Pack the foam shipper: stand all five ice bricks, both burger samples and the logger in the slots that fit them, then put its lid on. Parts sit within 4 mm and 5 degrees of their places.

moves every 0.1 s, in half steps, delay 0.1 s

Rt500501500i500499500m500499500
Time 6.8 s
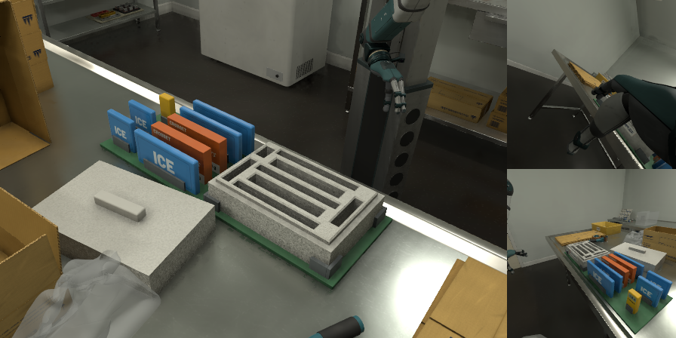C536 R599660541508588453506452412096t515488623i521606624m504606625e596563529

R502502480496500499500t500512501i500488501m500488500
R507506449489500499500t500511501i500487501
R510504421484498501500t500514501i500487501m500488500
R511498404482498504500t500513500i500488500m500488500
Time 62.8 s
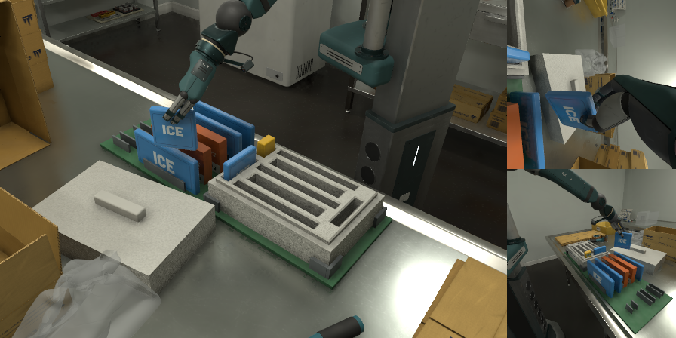C536 R461627467443582507489500401012t516534624i521561625m504562625e547545550

B539501566
B535501559
R501498502 B529501551
R500498500 B523500542
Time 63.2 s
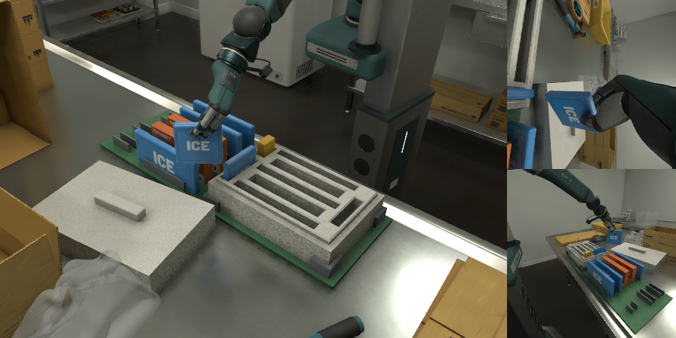C536 R475627455442582496507500400012t516534624i521561625m504562625e545545553

B516500529
Rt501519493i500486495 B510500519
R501500502 B505500511
R501500502 B506500512
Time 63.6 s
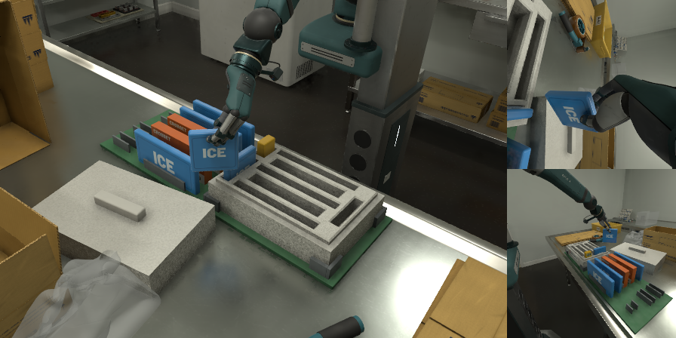C536 R481627451443582492514500401013t516534624i521561625m504562625e544545553

B512500522
B521500534
R501498502 B529501544
B536501554
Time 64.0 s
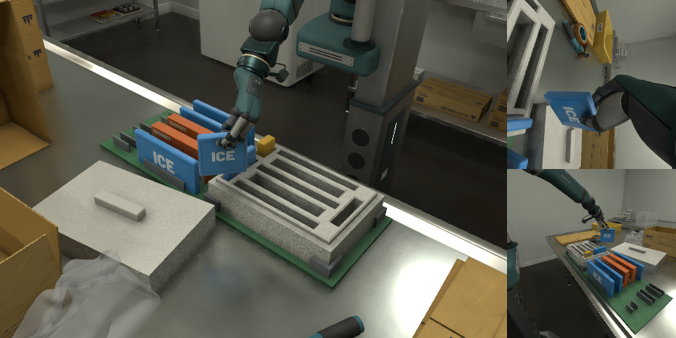C536 R487627448443581488521501402013t516534624i522561625m504562625e542545554

R502498499 B542502563
R500498500 B547502570
R502498499 B550503577
B552503581
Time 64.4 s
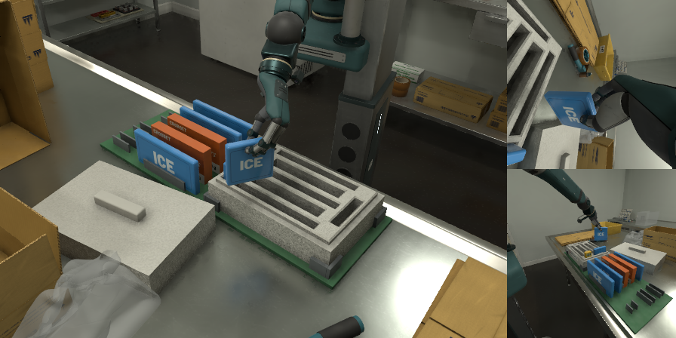C536 R503627442446581478539500408013t516534624i522561625m504562625e537545556

B554504583
B554504582
B552504580
B549503575
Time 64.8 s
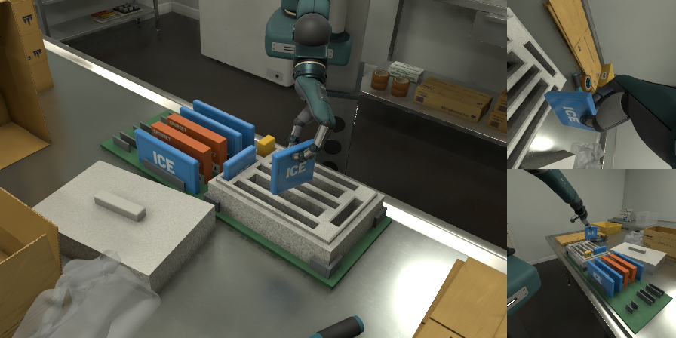C536 R526627438453582466559500420013t516534624i522561625m504562625e532545558

B546503568
B541502561
B534502553
R500498500 B527501542
